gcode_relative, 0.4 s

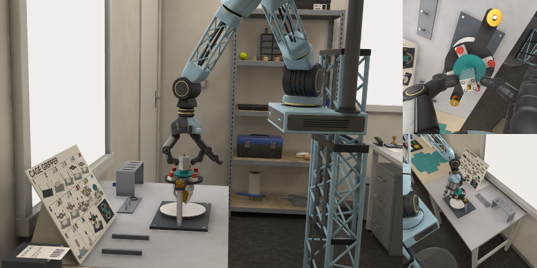R 526 204 201, 1 -1 -100, -97 -26 -1, 42, tips 0 -34 158, 30 123 159, 0 32 160, -30 125 157. Base. Camera 515 1873 574, -3 -99 -15, -100 2 3

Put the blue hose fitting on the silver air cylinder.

G91 G1 X8.7 Y-11.1 Z25.0 A0.0 B0.0 C1.5 S42.5
